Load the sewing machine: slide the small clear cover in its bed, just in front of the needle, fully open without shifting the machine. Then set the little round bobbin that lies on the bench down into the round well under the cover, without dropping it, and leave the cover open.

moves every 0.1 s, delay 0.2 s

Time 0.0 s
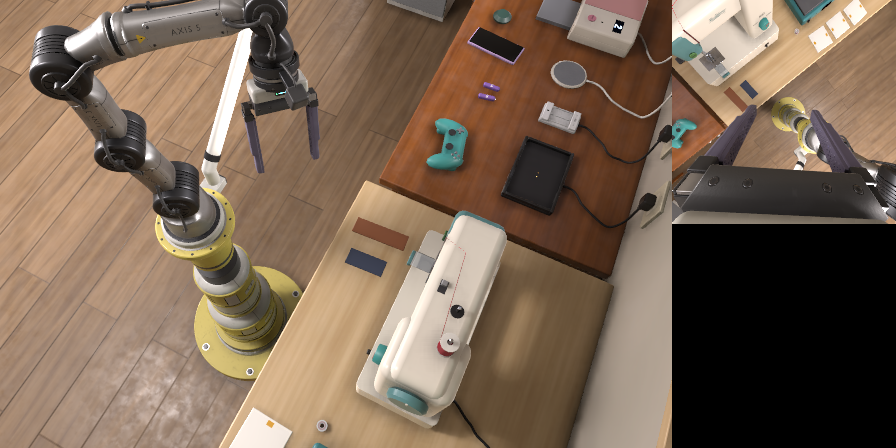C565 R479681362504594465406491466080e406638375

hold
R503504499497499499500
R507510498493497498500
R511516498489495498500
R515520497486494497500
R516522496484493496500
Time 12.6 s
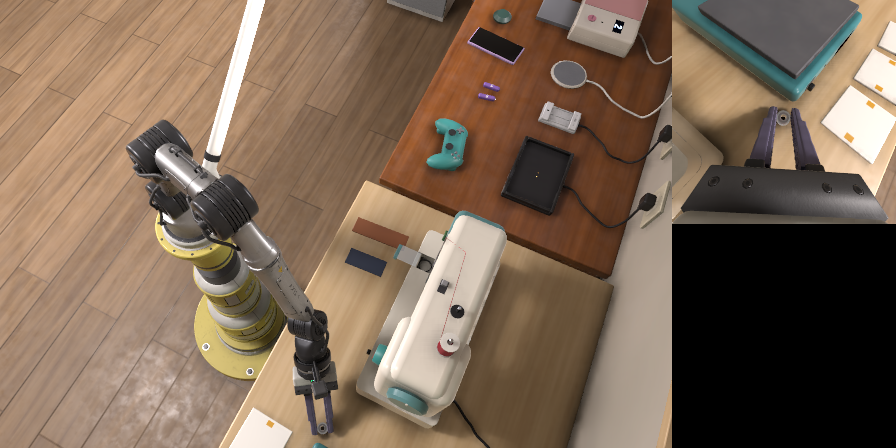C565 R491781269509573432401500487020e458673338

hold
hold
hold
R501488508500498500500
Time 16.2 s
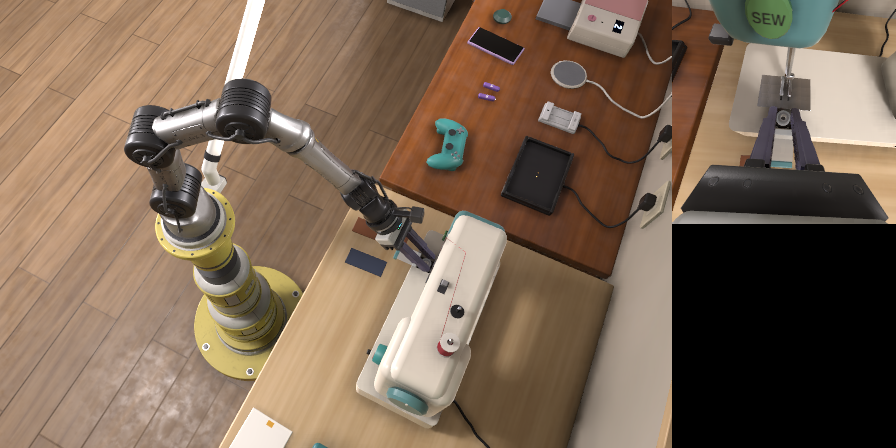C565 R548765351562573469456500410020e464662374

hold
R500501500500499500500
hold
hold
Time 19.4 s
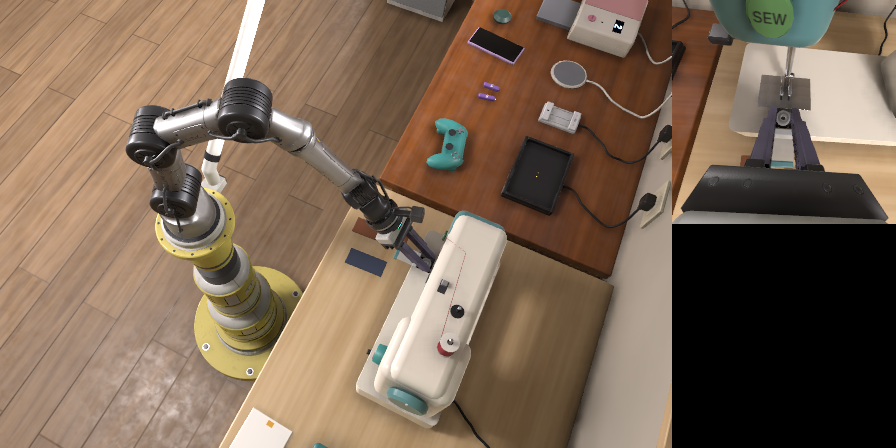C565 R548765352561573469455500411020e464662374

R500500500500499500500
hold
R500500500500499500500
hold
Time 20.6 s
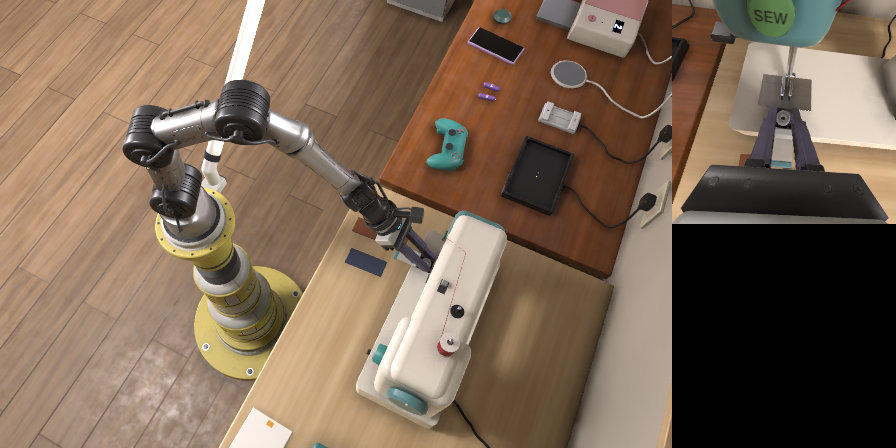C565 R548765352562573471457500409020e463663374

hold
R500500499500501500500
hold
hold
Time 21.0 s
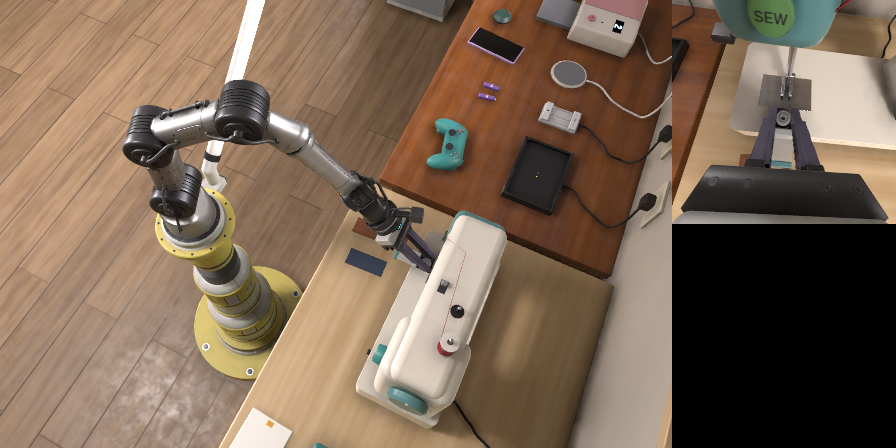C565 R548765352562573471457500410020e463663374

hold
hold
hold
R500500500500501500500
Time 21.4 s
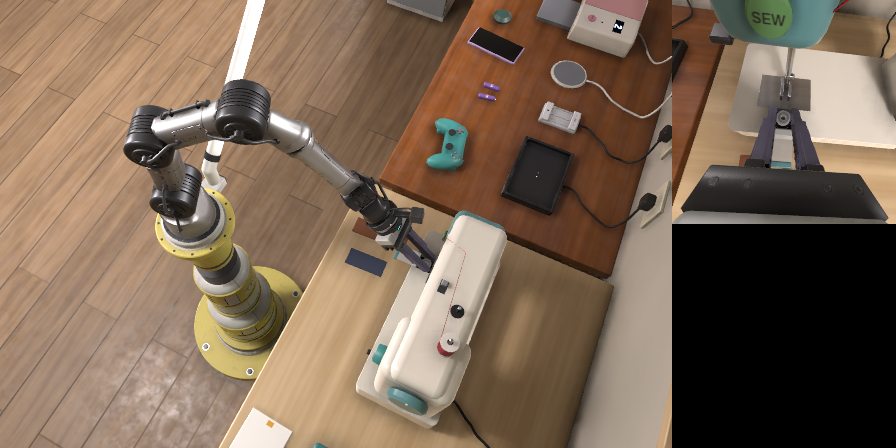C565 R548765351562573470457500410020e464663374

hold
hold
hold
hold
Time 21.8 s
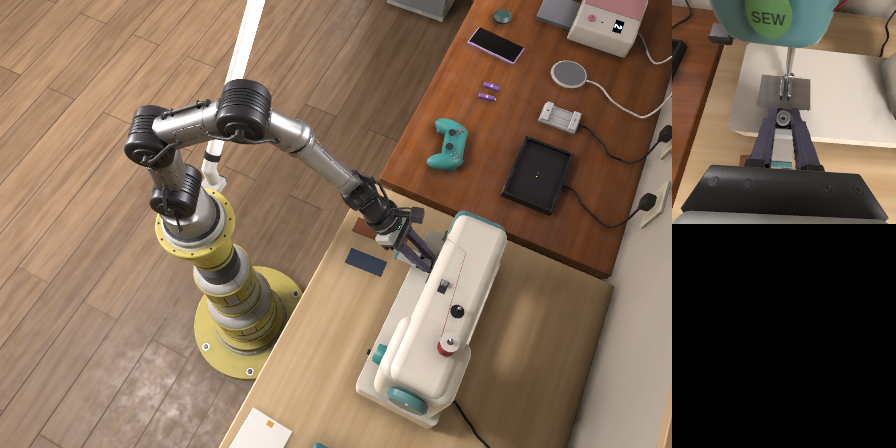C565 R548765351562573470456500410020e464662374

hold
R500500500500500500510
R500500500500500500505
hold
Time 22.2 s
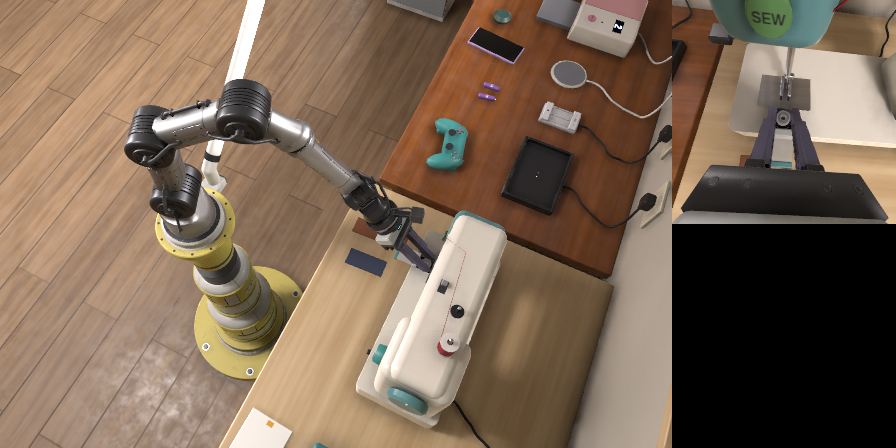C565 R548765351562573470456500410027e464662374

hold
R498495501500500500518
R495484503
R489475506500501500540
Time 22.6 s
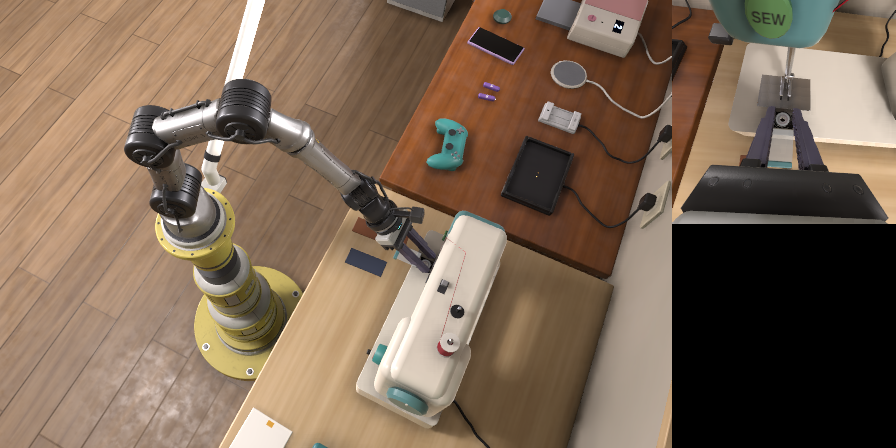C565 R548765351562573470456500410025e464662374

R481471510
R478473510500500500524
R482480508
R489489505
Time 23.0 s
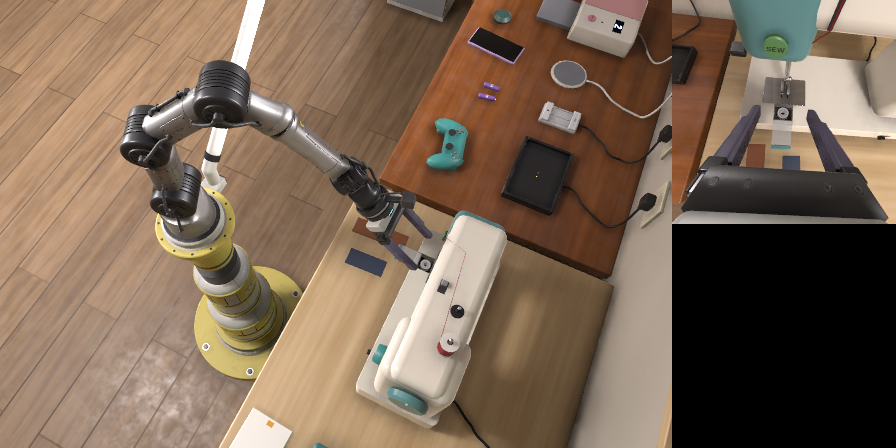C565 R541754355562572469455500411075e457655375

R495496502
hold
hold
hold
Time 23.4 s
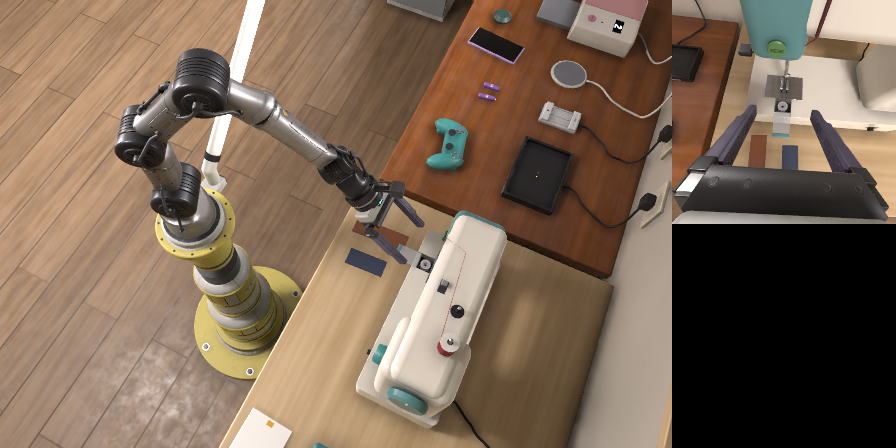C565 R537750357562572469455500410080e450650377

hold
hold
hold
hold
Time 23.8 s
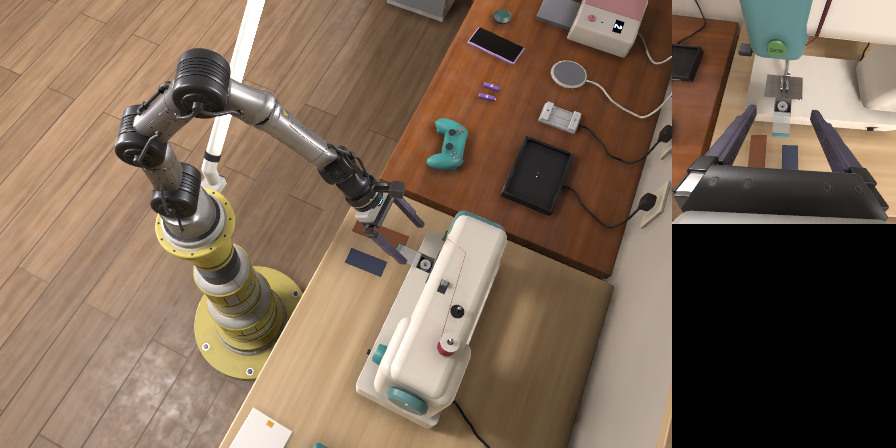C565 R537750356562573469455500411080e450650377

hold
hold
hold
hold
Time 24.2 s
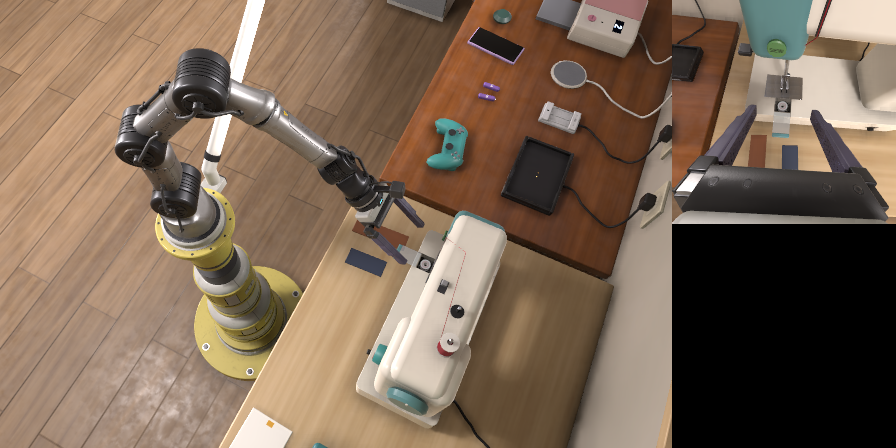C565 R537750356562573469455500411080e450650377

hold
hold
hold
hold
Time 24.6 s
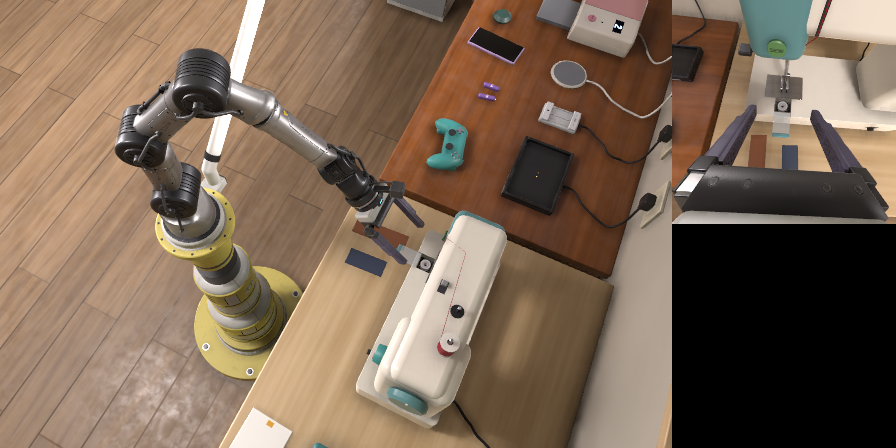C565 R537750356562573469455500411080e450650377

hold
hold
hold
hold
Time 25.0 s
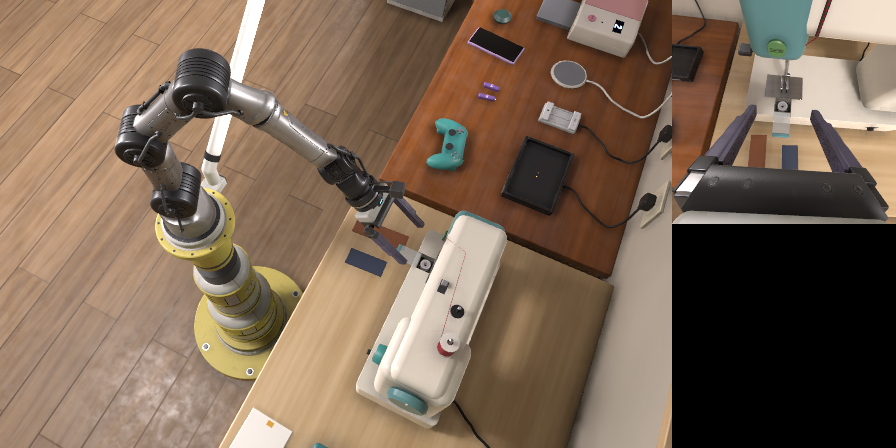C565 R537750356562573469455500411080e450650377

done
